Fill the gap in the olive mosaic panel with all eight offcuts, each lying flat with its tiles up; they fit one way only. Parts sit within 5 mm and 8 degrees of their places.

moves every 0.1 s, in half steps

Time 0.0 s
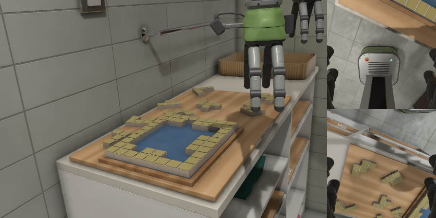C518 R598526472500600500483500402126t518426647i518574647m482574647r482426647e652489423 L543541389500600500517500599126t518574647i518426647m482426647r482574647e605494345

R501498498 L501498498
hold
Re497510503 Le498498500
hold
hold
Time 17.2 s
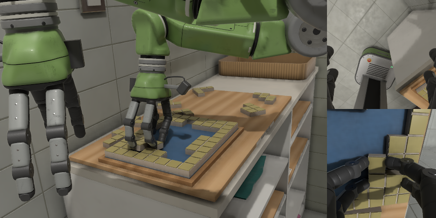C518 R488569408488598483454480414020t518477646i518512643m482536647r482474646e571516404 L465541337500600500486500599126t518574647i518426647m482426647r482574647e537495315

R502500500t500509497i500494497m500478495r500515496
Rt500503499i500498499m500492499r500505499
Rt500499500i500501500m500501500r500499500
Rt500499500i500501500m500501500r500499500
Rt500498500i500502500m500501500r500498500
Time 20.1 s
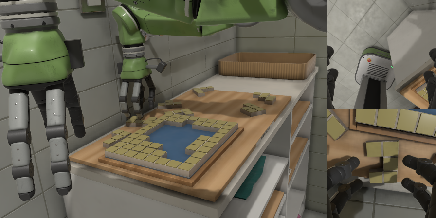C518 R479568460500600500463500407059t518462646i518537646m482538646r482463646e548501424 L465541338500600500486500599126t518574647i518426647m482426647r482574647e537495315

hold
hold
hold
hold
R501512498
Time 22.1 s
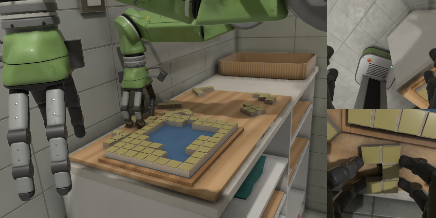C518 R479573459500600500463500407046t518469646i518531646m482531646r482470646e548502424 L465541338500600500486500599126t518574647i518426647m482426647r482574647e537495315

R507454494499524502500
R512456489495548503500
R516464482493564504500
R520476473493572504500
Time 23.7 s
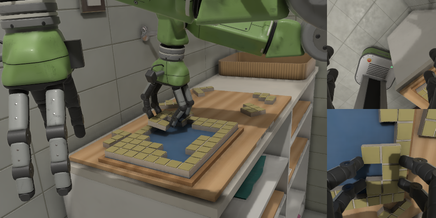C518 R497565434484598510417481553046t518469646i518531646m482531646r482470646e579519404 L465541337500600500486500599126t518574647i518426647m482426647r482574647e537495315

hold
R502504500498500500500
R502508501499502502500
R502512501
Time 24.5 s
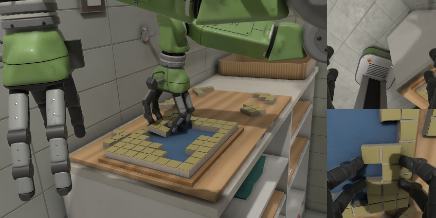C518 R497570435484598510418481554046t518469646i518531646m482531646r482470646e580519404 L465541338500600500486500599126t518574647i518426647m482426647r482574647e537495315

R501502498t500511497i500483496m500484496r500516496
Rt500504499i500494499m500494499r500506499
R502498500t500499500i500501500m500501500r500499500
Rt500499500i500501500m500501500r500499500
Rt500498500i500502500m500502500r500498500
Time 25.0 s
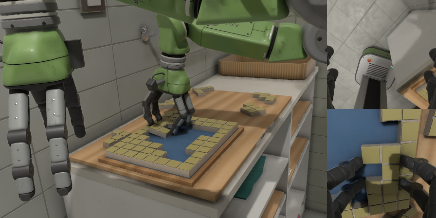C518 R497570435484598510418481554049t518467646i518533647m482533646r482468646e580519404 L465541337500600500486500599126t518574647i518426647m482426647r482574647e537495315

Rt500498500i500502500m500502500r500498500
Rt500495500i500505500m500505500r500495500
Rt500496500m500504500
Ri500503500
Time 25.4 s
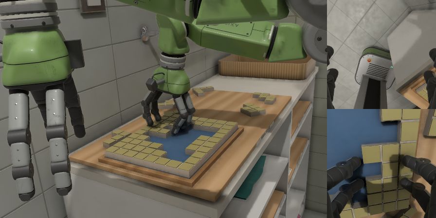C518 R497570435484598510418481554057t518463646i518536647m482537646r482464646e580519404 L465541338500600500486500599126t518574647i518426647m482426647r482574647e537495315

hold
R502496500
R502482500
R507468502500498500500
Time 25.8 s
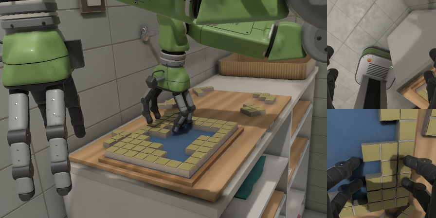C518 R497568435483598510418481554058t518463646i518537646m482537646r482463646e580519404 L465541338500600500486500599126t518574647i518426647m482426647r482574647e537495315

R532464513500486498500
R560470529497476495500
R584482541496466493500
R598492548498460492500
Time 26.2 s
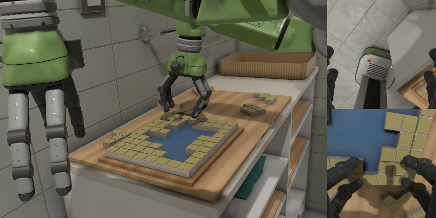C518 R508563440485599505410484540059t518463646i518537646m482537646r482463646e586518404 L465541337500600500486500599126t518574647i518426647m482426647r482574647e537495315

R605498551498458490500
R603500551500456490500
R603502551500456490500
R605500551501456487500
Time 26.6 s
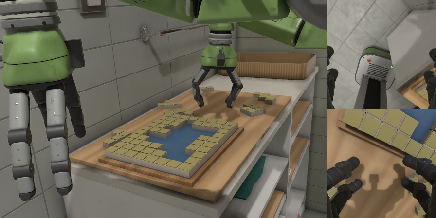C518 R534563452491600500401491505059t518463646i518537646m482537646r482463646e594517401 L465541338500600500486500599126t518574647i518426647m482426647r482574647e537495315

R603500551502458489500
R600502550502462489500
R593508545502464491500
R581514538504466491500
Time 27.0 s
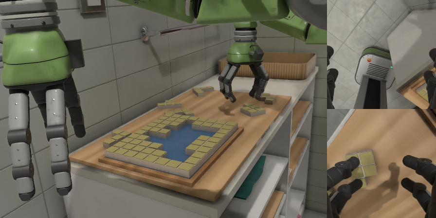C518 R554564462496600499403496476059t518463646i518537646m482537646r482463646e596515398 L465541338500600500486500599126t518574647i518426647m482426647r482574647e537495315

R556522526504474493500
R532524515503482495500
R516516506501490496500
hold
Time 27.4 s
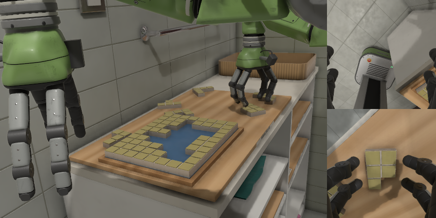C518 R561568466500600500406500465059t518463646i518537646m482537646r482463646e596515398 L465541338500600500486500599126t518574647i518426647m482426647r482574647e537495315

R502500500
hold
R501502498
R502512500
R502524501
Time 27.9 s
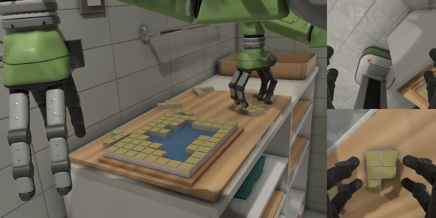C518 R561569466500600500406500465059t518463646i518537646m482537646r482463646e596515398 L465541338500600500486500599126t518574647i518426647m482426647r482574647e537495315

R502528500500502500500
R501524498t500503500i500497500m500497500r500503500
R502514500t500505500i500495500m500495500r500505500
hold
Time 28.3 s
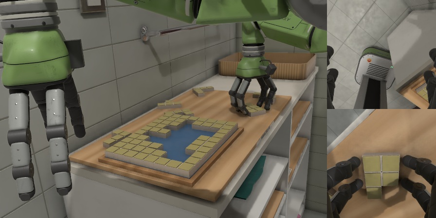C518 R561574466500600500406500466056t518464646i518536647m482536646r482464646e596516398 L465541338500600500486500599126t518574647i518426647m482426647r482574647e537495315

Rt500505500i500495500m500495500r500505500
R501498498t500505500i500495500m500495500r500505500
Rt501500500i500499500m500499500r500505500
Rt500503499i500494499m500495499r500505499
Rt500509498i500486497m500486497r500513497
Rt500516496i500477494m500478494r500521494
Ri500477494m500477494r500522494
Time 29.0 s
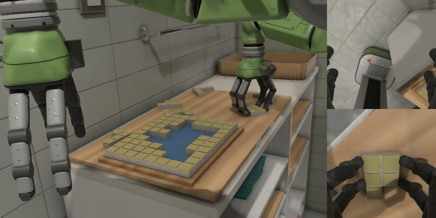C518 R561574466500600500406500466046t518469646i518531646m482531646r482469646e596517397 L465541338500600500486500599126t518574647i518426647m482426647r482574647e537495315

R502494500m500478494
R502480500m500479494
R501464498i500479494
R495450489500496500500
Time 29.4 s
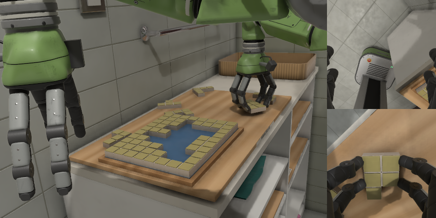C518 R561570466500600500406500466046t519469646i518531646m482531646r482469646e596516398 L465541338500600500486500599126t518574647i518426647m482426647r482574647e537495315

R484442477500492500500
R464454451500486500500
R443474427500480500500
R432488414500476500500e518492489
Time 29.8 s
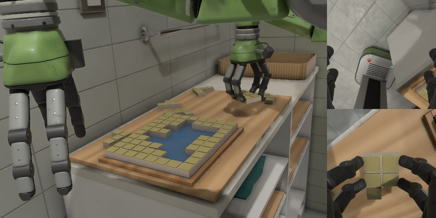C518 R555562458500600501409501458046t519469646i518531646m482531646r482469646e599513395 L465541338500600500486500599126t518574647i518426647m482426647r482574647e537495315

R429496410498476500500e516496496
R429500408499476502500e510502506
R426500407499476502500e501506512
R426498407499476502500e488504517
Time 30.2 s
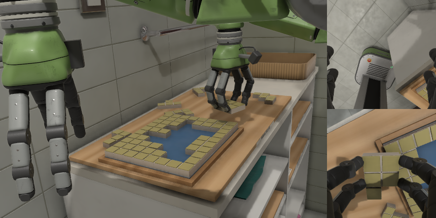C518 R537561436501600501419501441046t519469646i518531646m482531646r482469646e601513396 L465541337500600500486500599126t518574647i518426647m482426647r482574647e537495315

R424498407499476502500e476502520
R426500407498478500500
R426500407498478500500
R426500407499478502500
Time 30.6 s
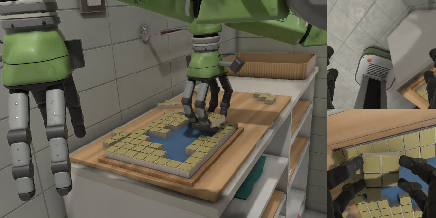C518 R520561417501600501431501428046t519469646i518531646m482531646r482469646e594514400 L465541338500600500486500599126t518574647i518426647m482426647r482574647e537495315

R427500409499478502500
R435506417499480502500
R444514429499482502500
R462522452496486501500
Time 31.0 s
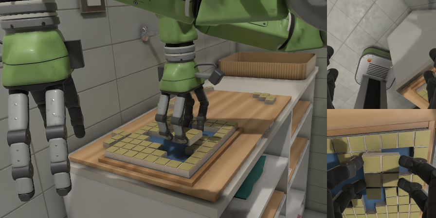C518 R506563399500600501442501418046t519469646i518531646m482531646r482469646e582514399 L465541337500600500486500599126t518574647i518426647m482426647r482574647e537495315

R479526472498492500500
R491518488499496502500
hold
hold
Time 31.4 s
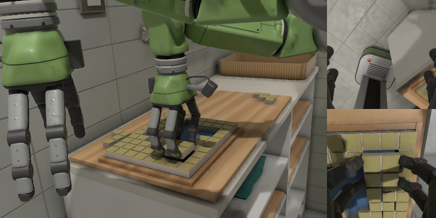C518 R502567395500600500446500416046t519469646i518531646m482531646r482469646e579515398 L465541337500600500486500599126t518574647i518426647m482426647r482574647e537495315

hold
R502502500
R502506500
R502508500
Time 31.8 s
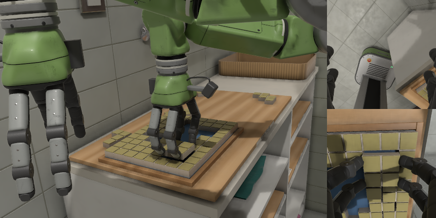C518 R502567395500600500446500416046t519469646i518531646m482531646r482469646e579515398 L465541337500600500486500599126t518574647i518426647m482426647r482574647e537495315

R502508501
hold
R502500500t500511497i501484496m501484496r501516496
Rt500504499i500494499m500495499r500506499
Rt500499500i500501500m500501500r500499500
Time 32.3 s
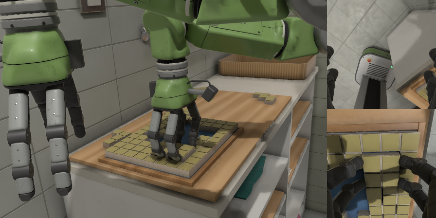C518 R503569395500600500446500416046t519469646i518531646m482531646r482469646e579516399 L465541337500600500486500599126t518574647i518426647m482426647r482574647e537495315

R502498500500500498500t500499500i500501500m500501500r500499500
Rt500498500i500502500m500502500r500498500
Rt500498500i500502500m500502500r500498500
Rt500495500i500506500m500505500r500495500
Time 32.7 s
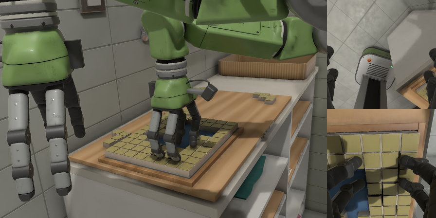C518 R503569395501600500446500416052t519466646i518534647m482534646r482466646e579515399 L465541337500600500486500599126t518574647i518426647m482426647r482574647e537495315

hold
Ri500504500
hold
R500496500t500497500i500502500m500503500r500497500
R495484505t500492500i500508500m500508500r500492500
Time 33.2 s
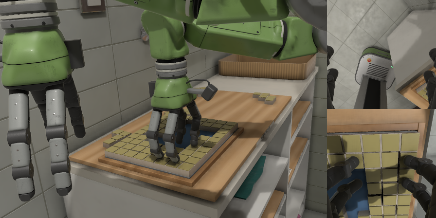C518 R503568395501600500446500416060t519462646i518538647m482538646r482462646e579515399 L465541337500600500486500599126t518574647i518426647m482426647r482574647e537495315

R487472515t500487500i500513500m500514500r500487500
R464476539500504500500t500484500i500517500m500517500r500483500
R440486566500506500500t500482500i500518500m500519500r500481500
R425492580500506500500t500484500i500517500m500517500r500482500
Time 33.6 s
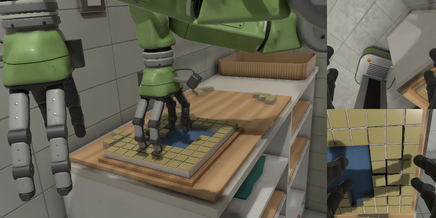C518 R497564401501600500444500417089t519447647i518552647m482552647r482448647e571513400 L465541337500600500486500599126t518574647i518426647m482426647r482574647e537495315

R418496588500506502500t500489500
R418498588500508502500
R420498587502508501500
R427502579502506501500
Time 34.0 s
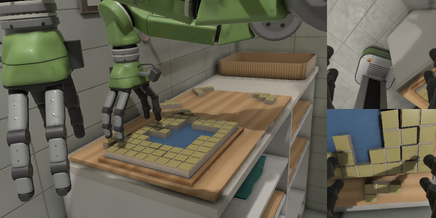C518 R477564423501600500439500421117t519433647i518566647m482566647r482433647e552506408 L465541338500600500486500599126t518574647i518426647m482426647r482574647e537495315

R435508571501504504500i500501500
R454516550501504504500
R474520529500504502500
R490514511
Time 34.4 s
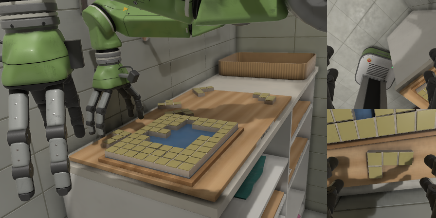C518 R466567435501600499437500422118t519433647i518567647m482566647r482433647e540499414 L465541338500600500486500599126t518574647i518426647m482426647r482574647e537495315

hold
hold
hold
hold
